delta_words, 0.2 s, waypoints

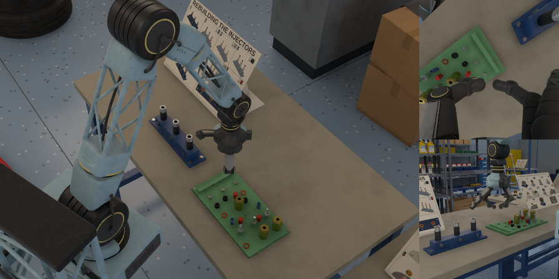R 63 1328 1096, 0 100 2, 2 -2 100, 13, tips 0 -19 158, 30 124 157, 0 17 160, -30 124 157. Camera 1434, 0 74 67, 100 0 0

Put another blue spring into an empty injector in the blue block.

R right 30 down 2 near 35 tipnear 1 cw 13 close 1t500500500i500500500m500500500r500500500
